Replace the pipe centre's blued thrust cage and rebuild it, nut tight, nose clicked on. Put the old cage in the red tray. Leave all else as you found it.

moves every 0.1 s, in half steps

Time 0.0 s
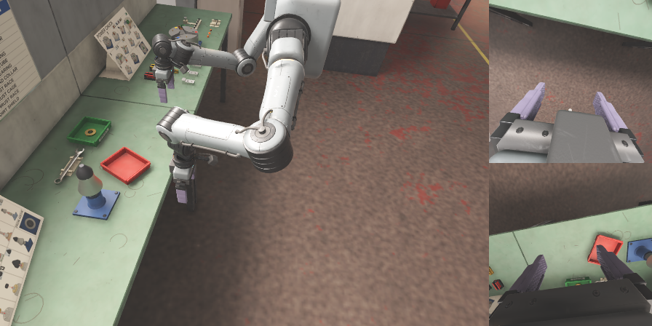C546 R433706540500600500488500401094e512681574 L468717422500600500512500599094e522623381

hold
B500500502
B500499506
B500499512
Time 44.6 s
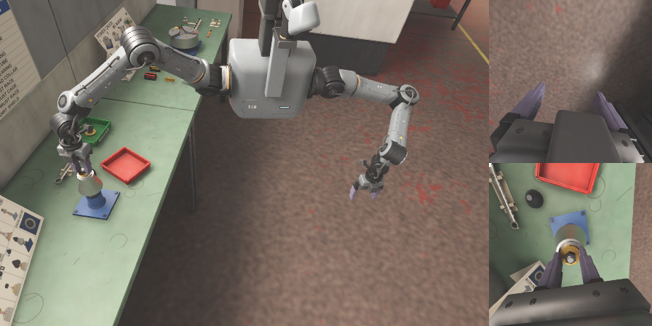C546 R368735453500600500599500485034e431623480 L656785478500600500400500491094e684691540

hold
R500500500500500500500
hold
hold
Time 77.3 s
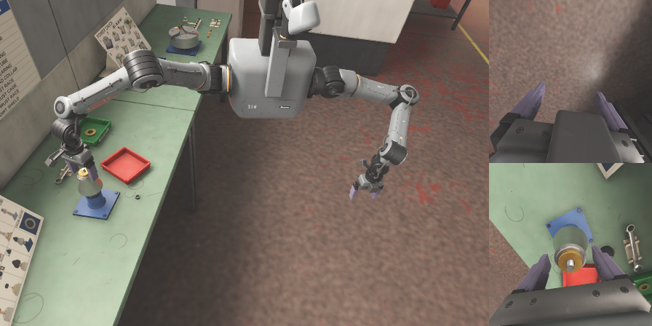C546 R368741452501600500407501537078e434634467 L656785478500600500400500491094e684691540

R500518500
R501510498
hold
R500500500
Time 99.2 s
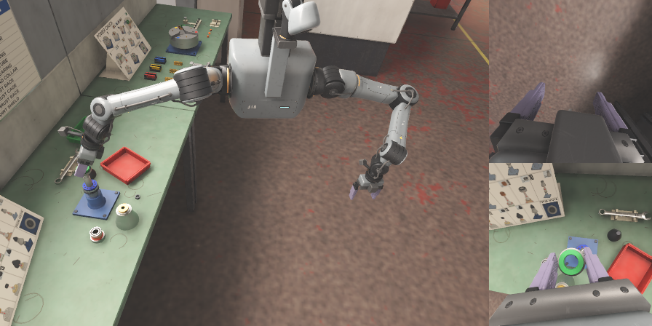C546 R372724443453588491482500598050e473634453 L656785478500600500400500491094e684691540

R557510410500488500500
R557516410500488500500
R554526418500488500500
R549534425500486500500e526520491
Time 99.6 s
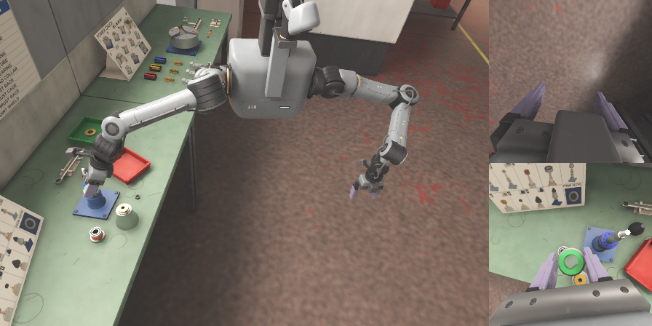C546 R383728426454588488474500596050e483638451 L656785478500600500400500491094e684691540

R542548435500486500500
R538562441497488501500
R532576449497488501500
R529586457500486500500
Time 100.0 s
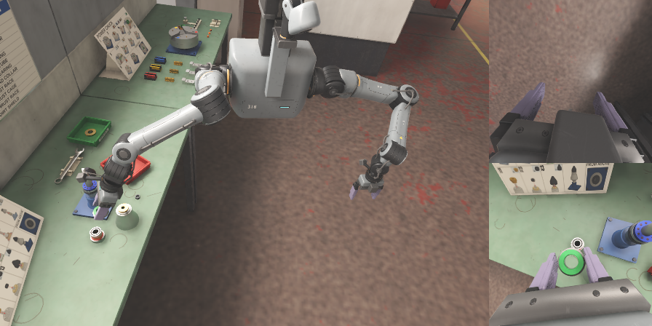C546 R392744411455588482463500593050e486646447 L656785478500600500400500491094e684692540

R526594462500486500500
R524598465500488500500
R523598467500488500500
R523596467500488500500e489562488
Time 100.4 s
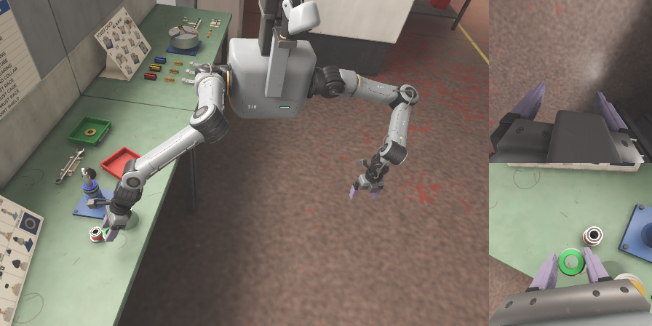C546 R398766403457588479454500589050e485661443 L656785478500600500400500491094e684691540

R519580472500488500500e494562491
R514560476497492501500e506562495
R509534487497496501500e508538498
R502510497500498500500e503514499
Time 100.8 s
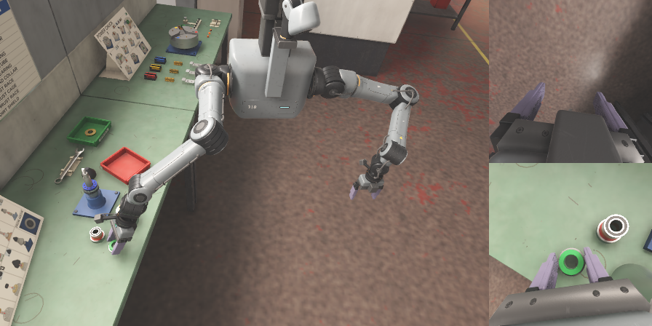C546 R400777399459588476450500587050e485673442 L656785478500600500400500491094e684691540

hold
hold
R502508501
R500516500
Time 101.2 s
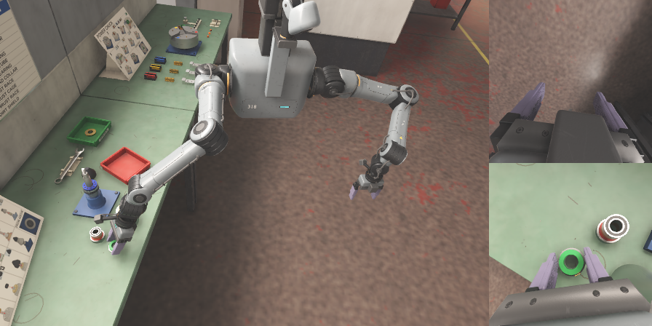C546 R400779400459588476450500586050e485674442 L656785478500600500400500491094e684691540

R500520500
R498520499
R498520499
R500518500500500500517
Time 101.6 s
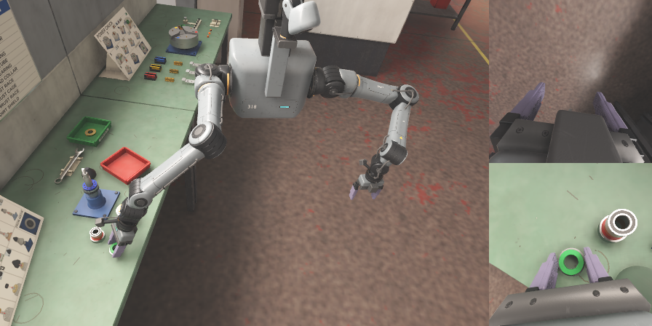C546 R400783399459588476450500586050e484677442 L656785478500600500400500491094e684691540

R501512498
hold
hold
hold
hold
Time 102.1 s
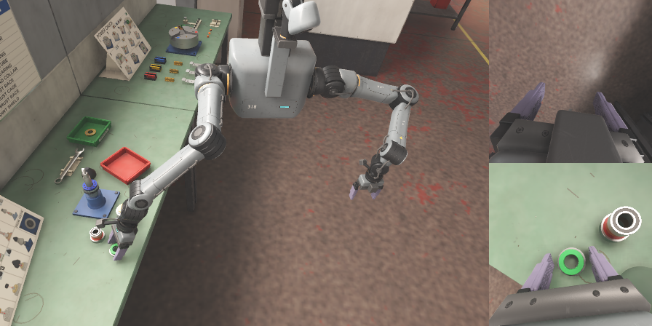C546 R400784399459588476450500586067e484678442 L656785478500600500400500491094e684691540

hold
hold
R500470500
R500440500
R499416497
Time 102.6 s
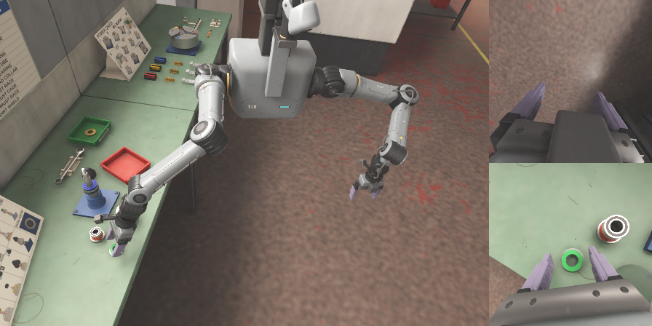C546 R400775399459588476450500586067e485674442 L656785478500600500400500491094e684691540

R500406500500500500504
R495400507
R492404512500502500500
R481408524500508500500e503436514
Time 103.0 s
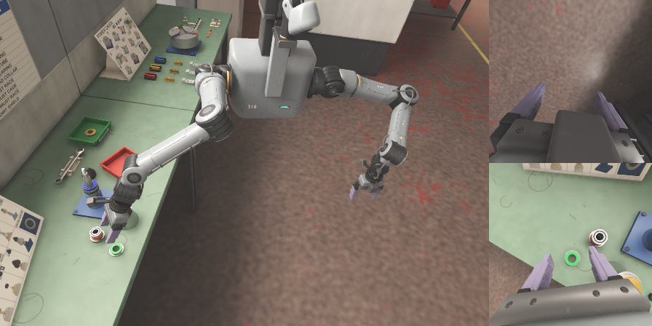C546 R399754401458588476451500587067e489660444 L656785478500600500400500491094e684691540

R475412536500512500500e497438515
R468416546501514498500e494444515
R466420550503516499500e494448515
R463430554502516501500
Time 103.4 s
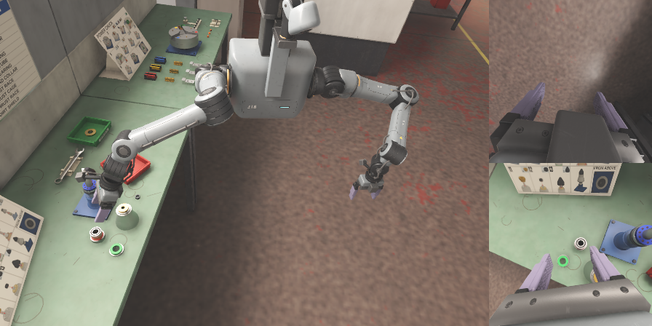C546 R392735411456588481461500592071e489647447 L656785478500600500400500491094e684691540

R460440558500514500500
R458454565500514500500
R453464572500516500500
R451476578500516500500
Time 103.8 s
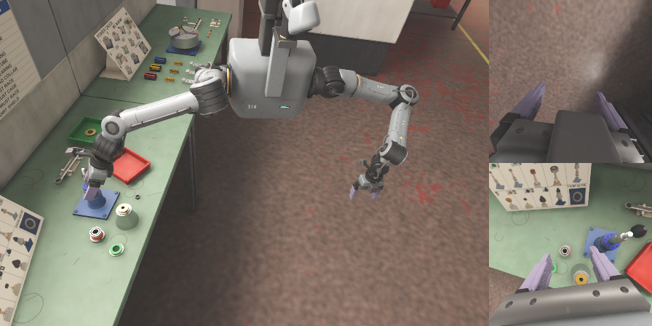C546 R382726426454588486471500596071e485640449 L656785478500600500400500491094e684691540

R449486581500514500500
R447494585500514500500e454486507
R445500584500514500500
R450510577500514500500
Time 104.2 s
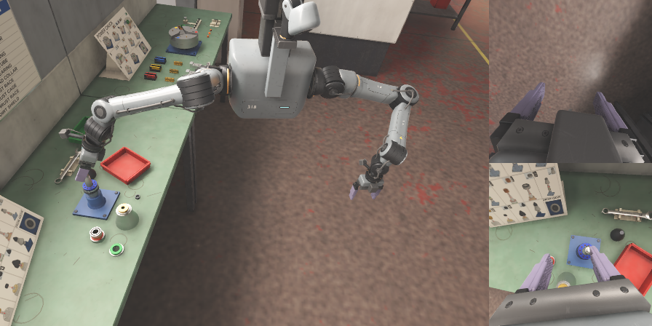C546 R370725445453588491482501598071e475637451 L656785478500600500400500491094e684691540

R460524565502512501500
R477554540
R491580516500502500500
R498578503
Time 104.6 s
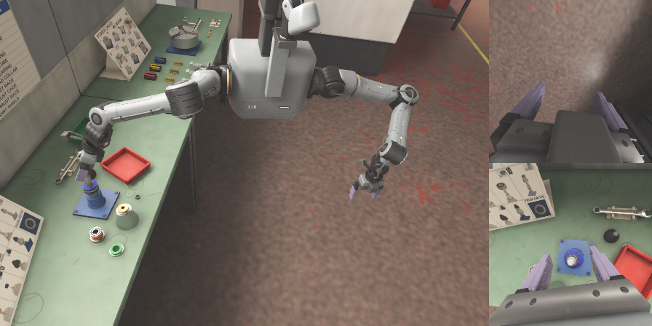C546 R366736452453588493486500599071e467644449 L656785478500600500400500491094e684691540

R500562500
R500534500
R500510500
hold
hold
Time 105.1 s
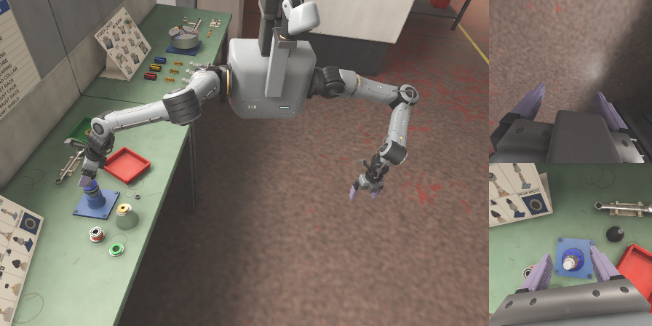C546 R366744452452588493486500599071e465649447 L656785478500600500400500491094e684691540

R501518498
R501536498e491516496
R500538500
R499530502
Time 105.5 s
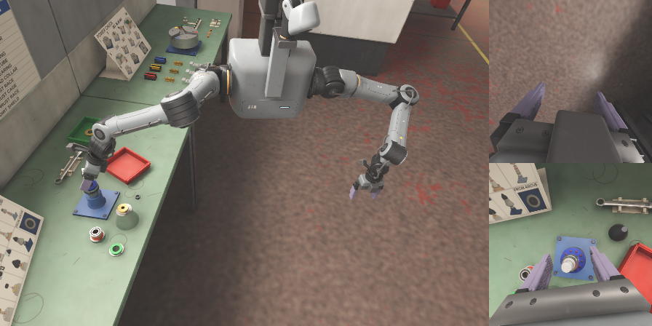C546 R366750452452588493486500599071e463652446 L656785478500600500400500491094e684691540

R500524500
R501518498
R500510500
hold
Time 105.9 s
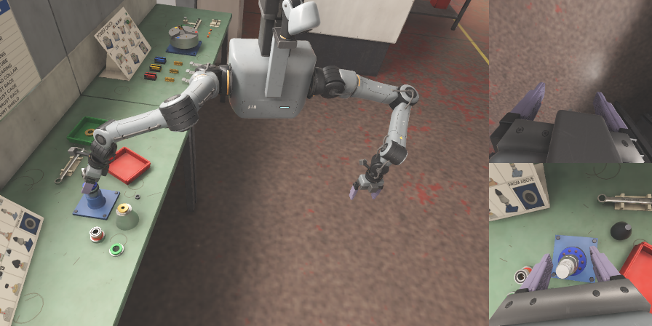C546 R366754452452588493486500599071e463655446 L656785478500600500400500491094e684691540

hold
R500500500500500500460
R500500500500500500460
R500500500500500500460
hold
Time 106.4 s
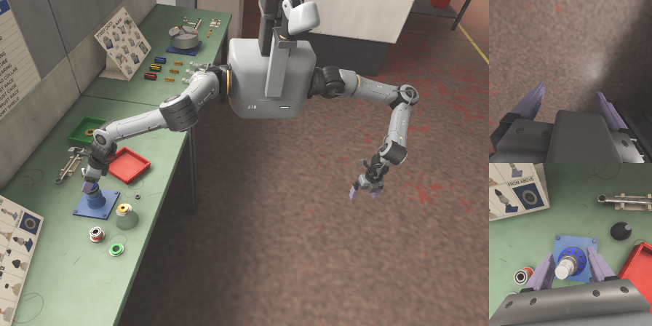C546 R366754452452588493486500599054e462655446 L656785478500600500400500491094e684691540

R500500500500500500460
R500500500500500500460
R500500500500500500490
R500500500500500500490
R500500500500500500490
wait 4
R500484500
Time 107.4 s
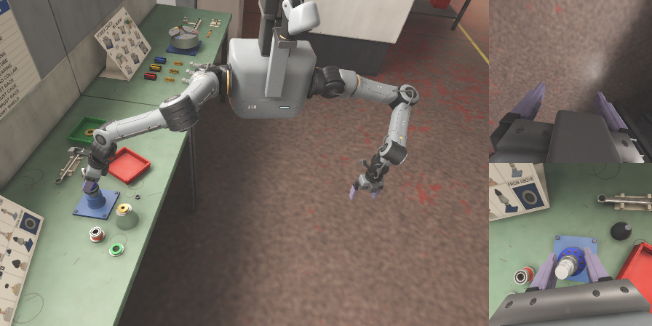C546 R366754452452588493486500599050e462655446 L656785478500600500400500491094e684691540

R500466500
R498446499
R501430498
R500418500
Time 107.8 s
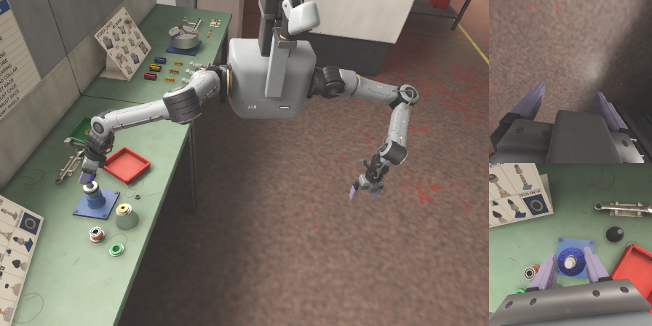C546 R366741452452588493486500599050e465648447 L656785478500600500400500491094e684691540

R500416500
R501422506
R504434515500498500500e514456519
R512458542500488500500e505462518
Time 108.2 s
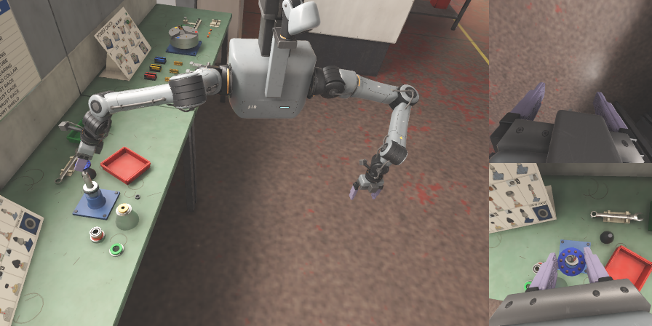C546 R367725455453588492484500599050e469638451 L656785478500600500400500491094e684691540

R521480565500476500500e493470517
R527498584500472500500e480474518
R530508591500470500500
R528516590500470500500
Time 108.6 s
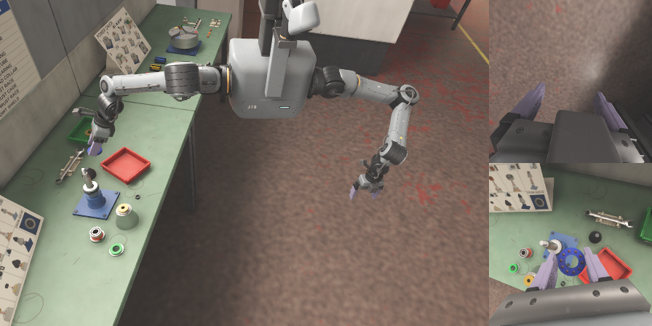C546 R373725473455588482463500593050e465632455 L656785478500600500400500491094e684691540

R527526584501470498500
R525538573501468498500
R524550565500468500500
R520562555500468500500
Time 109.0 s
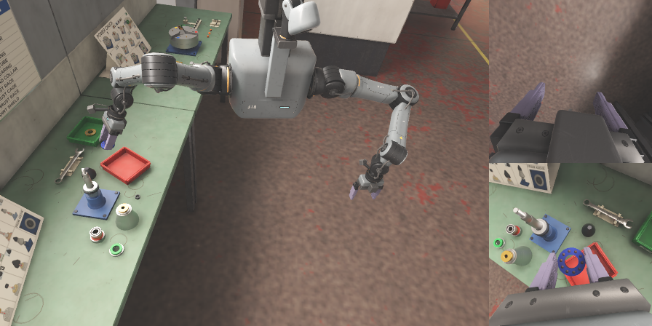C546 R379735489461588472442500582050e447630462 L656785478500600500400500491094e684691540

R518574548500468500500
R516586540500470500500e391536554
R515592535500470500500
R515594532500468500500
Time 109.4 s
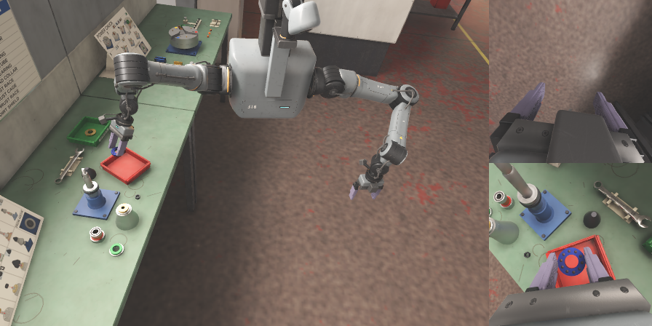C546 R382755497469588464425500566050e424638473 L656785478500600500400500491094e684691540

R515594532500470500500
R514580526500474500500
R510560521500480500500
R505530511500490500500
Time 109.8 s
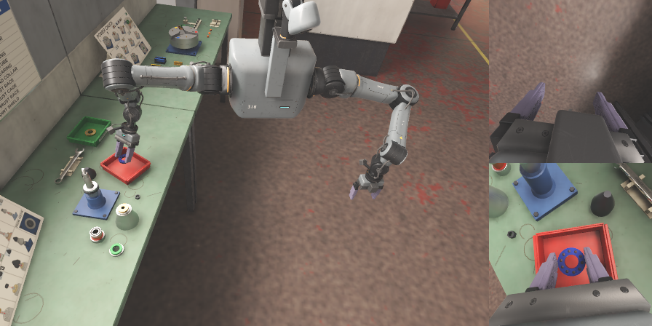C546 R384771503475588459414500552050e408651485 L656785478500600500400500491094e684691540

hold
hold
hold
R500524500
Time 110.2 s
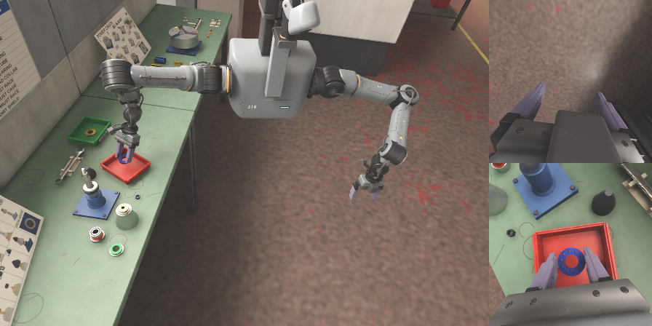C546 R384771503475588459414500551050e407652486 L656785478500600500400500491094e684691540

R498546499
R498544499
R500532500
R500524500
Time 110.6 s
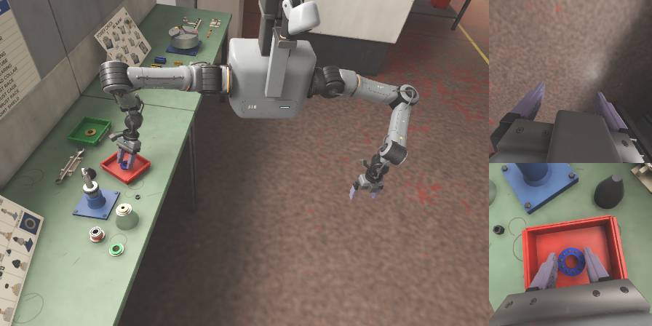C546 R384780502475588459414500552050e404657490 L656785478500600500400500491094e684691540

R499520502500500500517
R499512502
hold
hold
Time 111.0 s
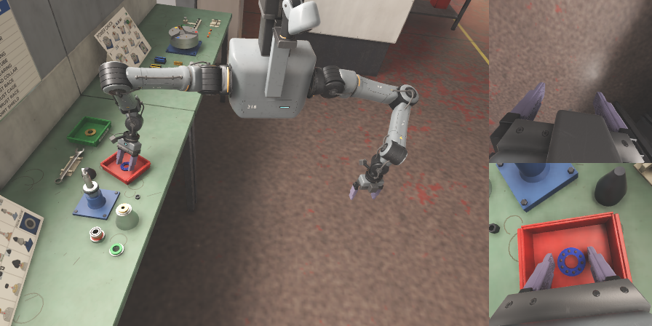C546 R384782502475588459414500551067e402659492 L656785478500600500400500491094e684691540

hold
hold
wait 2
R500470500
R498442503500502500503
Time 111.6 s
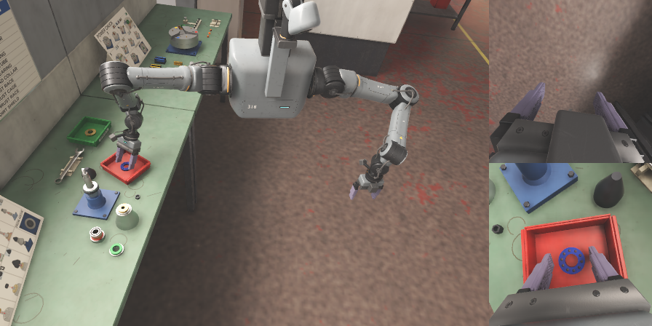C546 R384778503475588459414500552067e403657490 L656785478500600500400500491094e684691540

R481438514500512500500
R465450530500526500500
R447470549500544500500
R433490563500558500500
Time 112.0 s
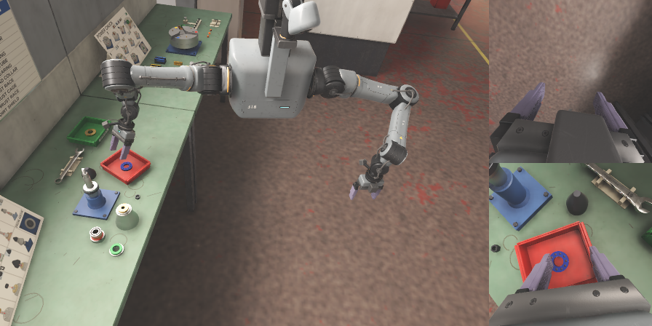C546 R375769511466588467430500572070e407652486 L656785478500600500400500491094e684691540

R424500569500562500500
R421502572502564501500
R423502573502564501500
R426502573502564501500
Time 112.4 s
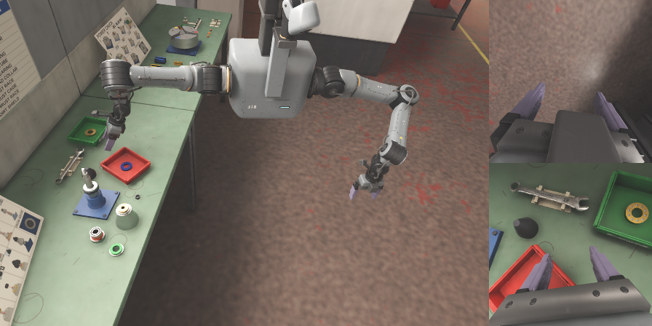C546 R358770527455588486472500596070e406653487 L656785478500600500400500491094e684691540

R428502574502564501500
R428502574502564501500
R428502574502566501500
R429502572500566500500
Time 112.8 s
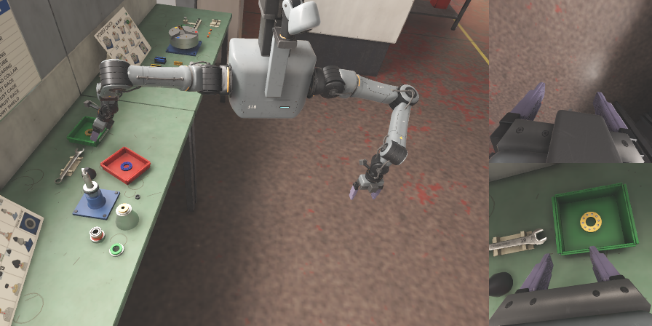C546 R342770543453588509520500598070e404655490 L656785478500600500400500491094e684691540

R430502573500564500500
R433502573502562501500
R443502563502554501500
R456502547502542501500
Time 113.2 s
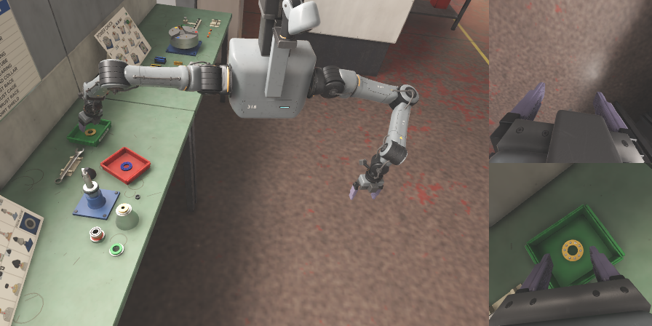C546 R329771557462588528560500580070e399660498 L656785478500600500400500491094e684691540

R475502526502524501500
hold
R500500500
hold
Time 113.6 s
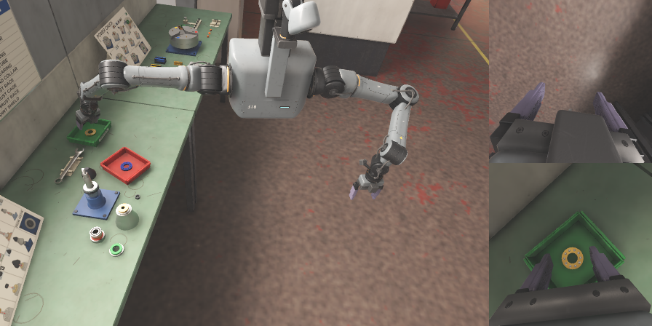C546 R327771559463588531565500576070e398662501 L656785478500600500400500491094e684691540

R500502500
R497520501
R495538504
R498542503
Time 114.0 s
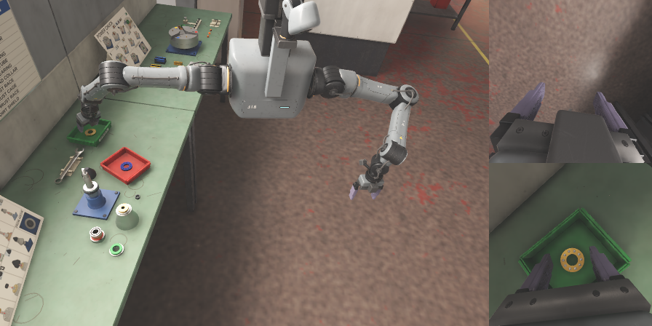C546 R326776560463588531565500576070e397664503 L656785478500600500400500491094e684691540

R499534502
R500528500
R500522500
hold
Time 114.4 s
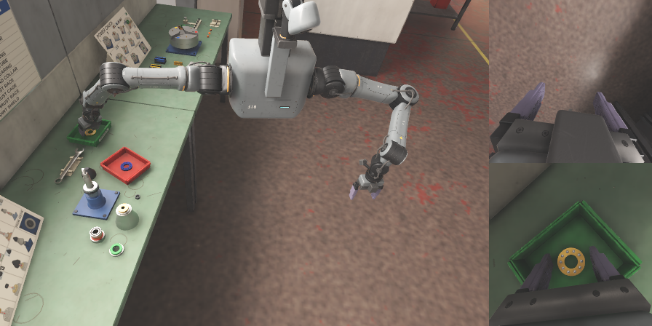C546 R326782560463588531565500576070e396668506 L656785478500600500400500491094e684691540

R501504498
R499500497500500500460
R500500500500500500460
R500500500500500500460
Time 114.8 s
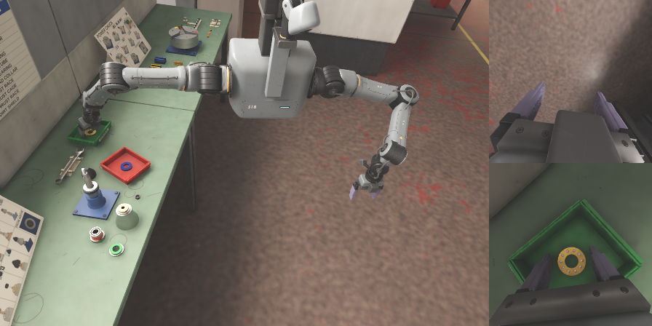C546 R326782560463588531565500576070e396668506 L656785478500600500400500491094e684691540

hold
R500500500
R500500500500500500460
R500500500500500500460
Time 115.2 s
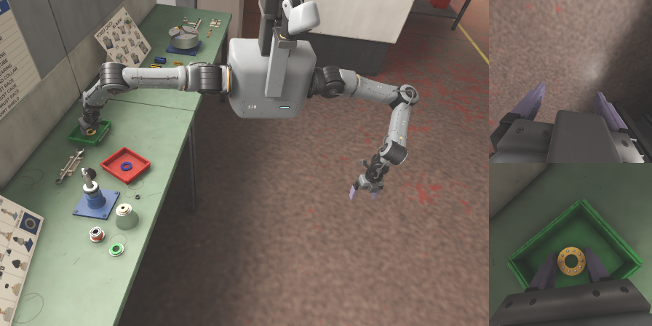C546 R326782560463588531565500576052e396668506 L656785478500600500400500491094e684691540

R500500500500500500490
R500500500500500500490
R500500500500500500490
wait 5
R500484500
R500466500
R498446499
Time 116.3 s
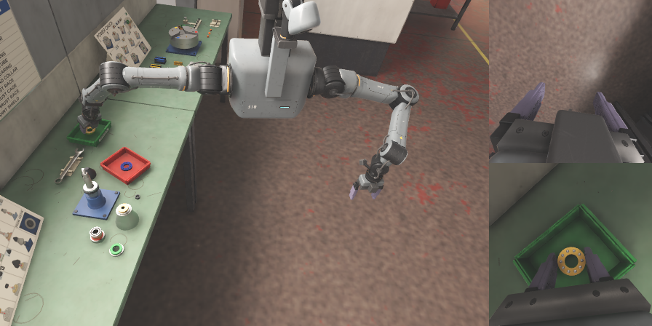C546 R326779560463588531565500576051e397666504 L656785478500600500400500491094e684691540

R499430497
R505424482500496500500
R513428463500492500500e525448459
R521434441501488498500
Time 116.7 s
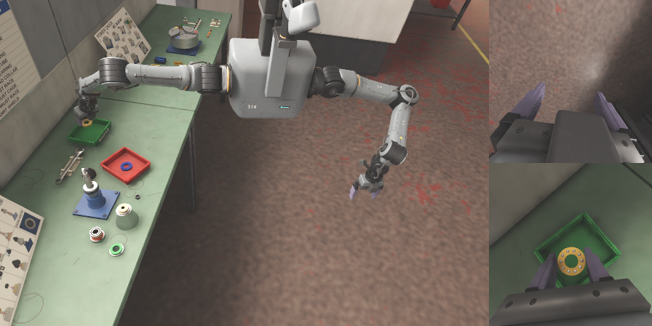C546 R328761554462588529561500579051e401656496 L656785478500600500400500491094e684691540

R525438425501484498500
R527442419500480500500
R528442417500480500500
R530440417498480499500
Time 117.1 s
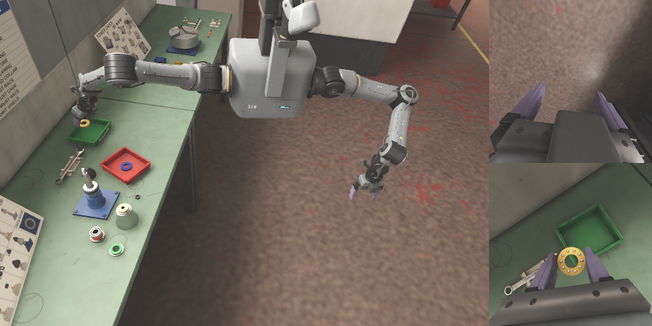C546 R334749538458587525551500586051e412645483 L656785478500600500400500491094e684692540

R529440415498482499500
R528442417501482498500
R528444417501480498500
R530448414500480500500
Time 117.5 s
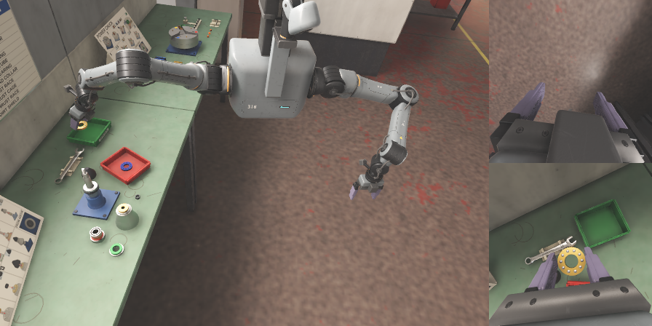C546 R341735518455588517536500593051e425635473 L656785478500600500400500491094e684692540

R532452415500482500500
R533460413500482500500e566468475
R532466411500480500500
R534474407500480500500
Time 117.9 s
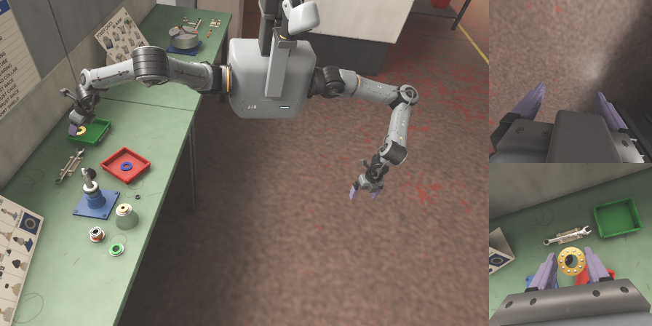C546 R348726498453587511522500598051e440629467 L656785478500600500400500491094e684692540

R536482406498480499500
R537488404498482499500
R538494402500482500500
R539498401500480500500e554498481
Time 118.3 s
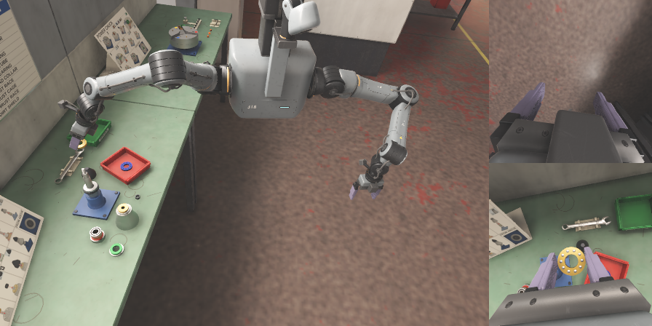C546 R357724476452588503507500600051e454628461 L656785478500600500400500491094e684692540

R539498401500480500500e549500485
R536496401500480500500e548502487
R536500406500482500500e542504488
R527510432500488500500
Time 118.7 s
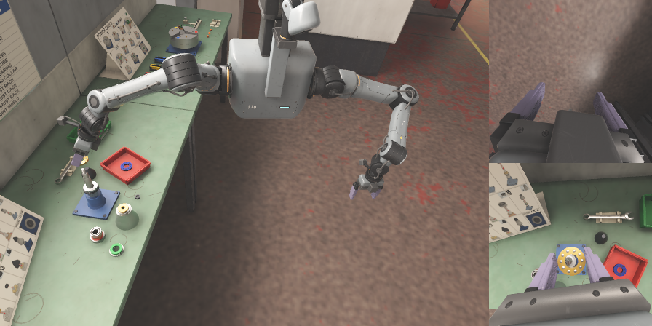C546 R365725456452588497493500600051e465628458 L656785478500600500400500491094e684692540

R515522460500492500500
R507516483
R501504496
hold
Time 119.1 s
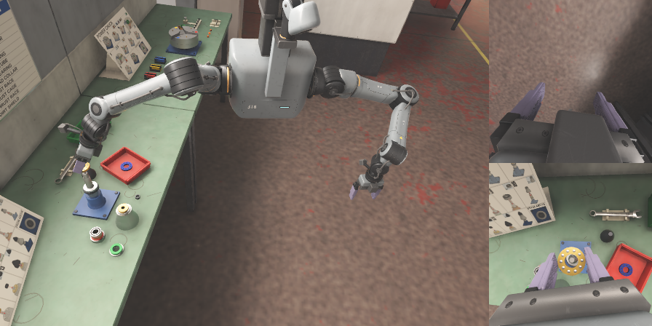C546 R366727452452588496491500600051e466630456 L656785478500600500400500491094e684691540

hold
R500512500
R500526500
R500536500
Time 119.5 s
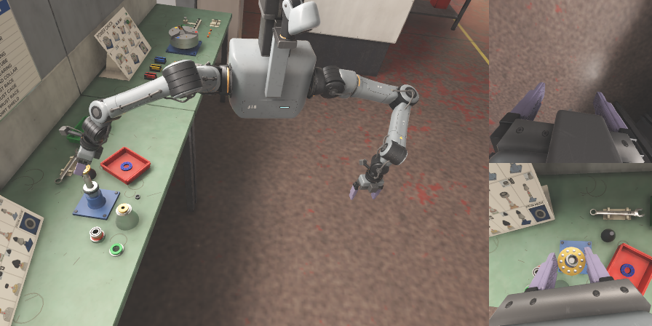C546 R366731452452588496491500600051e465632455 L656785478500600500400500491094e684691540

R500540500
R502546501
R500552500
R500556500
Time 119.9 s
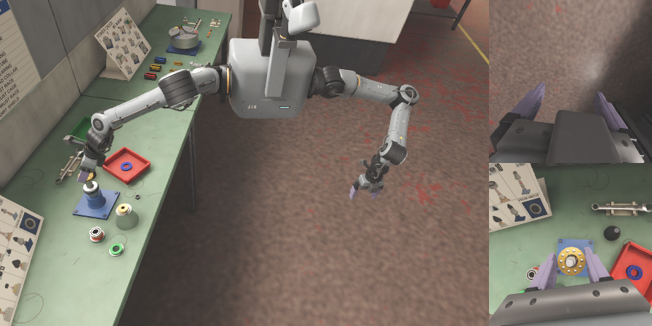C546 R366742452452588496491500600051e462638452 L656785478500600500400500491094e684691540

R499554502
R500546500
R502540501
R500532500e488516497
